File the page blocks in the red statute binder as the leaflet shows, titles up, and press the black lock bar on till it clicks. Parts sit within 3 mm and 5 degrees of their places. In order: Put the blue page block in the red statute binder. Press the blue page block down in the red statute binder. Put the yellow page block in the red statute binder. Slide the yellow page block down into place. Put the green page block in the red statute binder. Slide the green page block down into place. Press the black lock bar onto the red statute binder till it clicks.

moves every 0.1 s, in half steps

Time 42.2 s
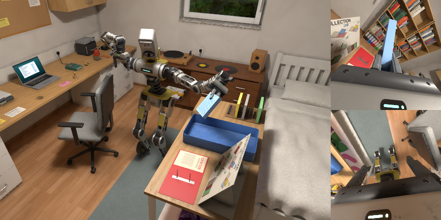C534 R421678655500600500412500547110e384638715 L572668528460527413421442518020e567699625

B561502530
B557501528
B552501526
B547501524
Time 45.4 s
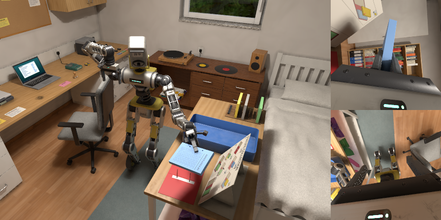C534 R413678603500600500405500532110e367638656 L545717470514502401469405493020e525745590

L456584506491480526500
L462586512490480528500
L467590516491480526500
L473592516492480525500
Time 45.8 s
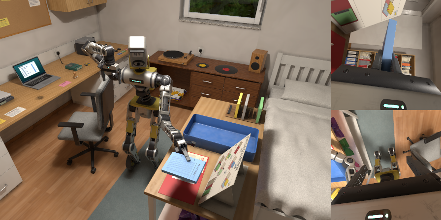C534 R413678603500600500405500532110e367638656 L537737473529500404489401496020e499751593

L480588514491484520500
L486580510494490513500
L494560506497496508500
L497540501
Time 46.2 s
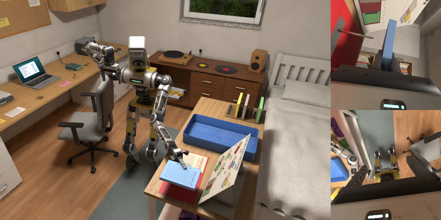C534 R413678603500600500405500532110e367638656 L534755475537501407500400499020e489750594

L502520501
hold
hold
hold
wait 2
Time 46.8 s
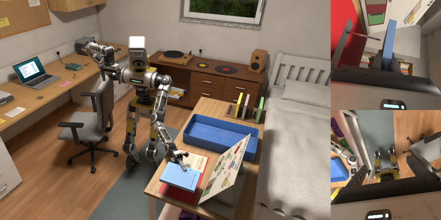C534 R413678603500600500405500532110e367638656 L534758475537501407501400499020e490750594

hold
L501494503
hold
hold
hold
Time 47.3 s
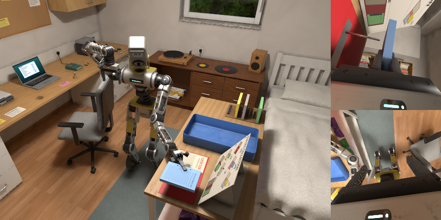C534 R413678603500600500405500532110e367638656 L534757475537501407501400499020e490750594

L499506504496498499500
L500512506
L501516504
L501516503
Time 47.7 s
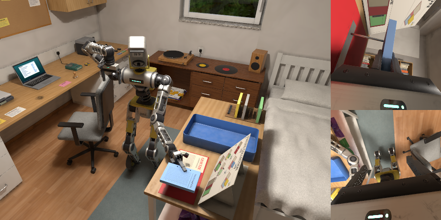C534 R413678603500600500405500532110e367638656 L534760476538500407500400500020e490751595

L499520502
L500522500
L500526500
L500522500
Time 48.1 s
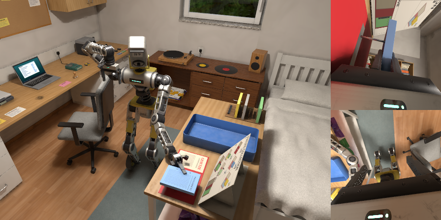C534 R413678603500600500405500532110e367638656 L534766476538500408500400500020e491751594

L499512502
hold
hold
hold
hold
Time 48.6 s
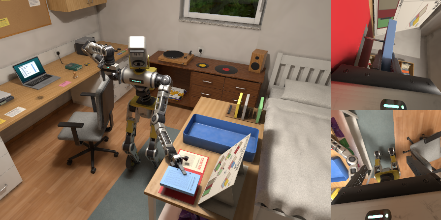C534 R413678603500600500405500532110e367638656 L534767476538500408500400500020e492751594

L500500500500498500540
L500498500500498500540
L498500499500500500528
hold
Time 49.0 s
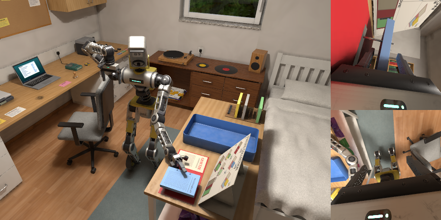C534 R413678603500600500405500532110e367638656 L534767476539500408500400500062e491750594

L495504507
L489502526
L481502544
L476500557
